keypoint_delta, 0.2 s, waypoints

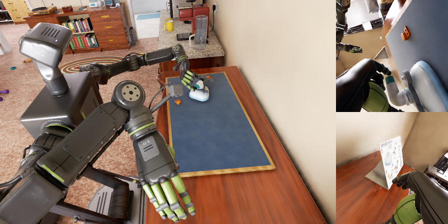R -7 401 213, 35 93 -13, 19 -20 -96, 96, tips 15 -12 123, 21 106 124, 4 106 125, -13 107 122, -28 104 102. L 103 563 850, 76 43 -49, 56 -4 83, 59, tips 15 3 124, 15 -98 126, 6 -43 69, -10 -41 60, -22 -41 54. Base. Camera 1619, -6 66 75, 100 9 0

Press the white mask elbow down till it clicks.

R500500499499500501499500501 L500498501501500501495501494t501501500i500500500m500500505r500500504l500500502 B500500500
